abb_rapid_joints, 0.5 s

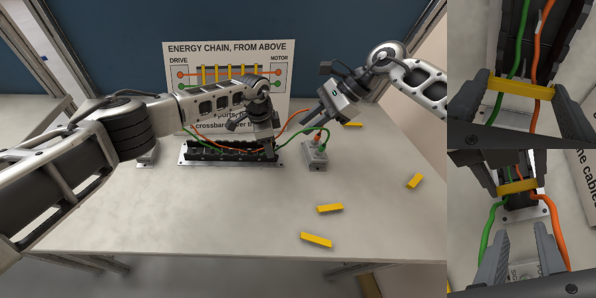R joints 61 51 -57 83 -83 83 -63, 500 -229 138, 1 50 -87, 100 -2 0, 28. L joints 72 -9 -85 47 -96 68 142, 501 -140 56, -1 -34 -94, 100 -3 0, 68. Torso joints 483. Base. Head 0 50. Camera 117 0 492, 64 0 -77, 0 -100 0
T_ROB_R: MoveAbsJ [61.0,50.6,-56.7,83.2,-82.7,83.4,-62.8], vmax, fine, tool0;
T_ROB_R: g_MoveTo 28.4;
T_ROB_L: MoveAbsJ [72.3,-8.7,-85.0,47.3,-95.9,67.6,141.7], vmax, fine, tool0;
T_ROB_L: g_MoveTo 68.2;
Set_torso [482.9];
Set_base [0.0,0.0,0.0];
Set_head [0.1,49.9];

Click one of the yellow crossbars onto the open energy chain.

T_ROB_L: MoveAbsJ [71.4,-9.4,-85.3,45.5,-96.0,66.7,140.5], vmax, fine, tool0;
T_ROB_L: g_MoveTo 58.2;
Set_base [-0.1,0.0,0.0];
